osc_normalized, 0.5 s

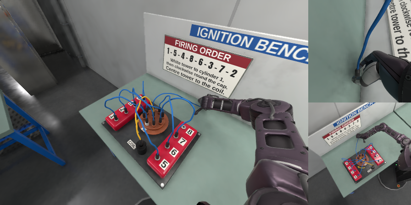R 571 -460 839, -2 -52 -85, 100 -3 0, 14, tips 13 21 104, 13 58 105, 5 36 63, -8 34 56, -18 33 50. Base. Camera 130 -21 1425, 68 -15 -72, -22 -98 0

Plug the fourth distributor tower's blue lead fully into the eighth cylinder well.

[0.005, -0.007, 0.007, 0.000, 0.000, 0.000, 0.86, 0.003, 0.030, 0.001, 0.004, -0.044, 0.002, 0.000, 0.000, 0.000, 0.000, 0.000, 0.000, 0.000, 0.000, 0.000, 0.000, 0.000, 0.000]
